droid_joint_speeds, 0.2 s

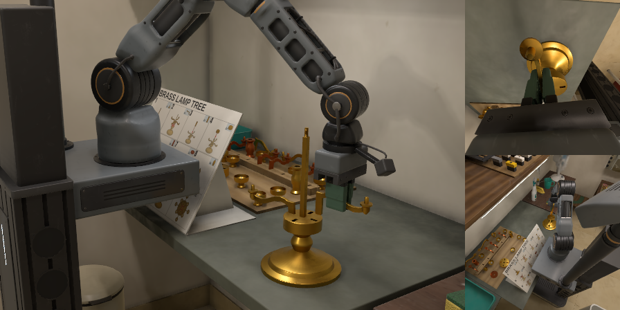R joints 62 39 97 0 44 -165, 290 -425 156, 0 1 -100, -97 -23 0, 6. Torso joints 575. Base. Camera -419 -1150 533, 53 80 -28, 84 -55 1

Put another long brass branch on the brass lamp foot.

[0.07, 0.04, 0.07, 0.00, -0.11, -0.09, 1.00, 0.000, 0.000, 0.000, 0.00]
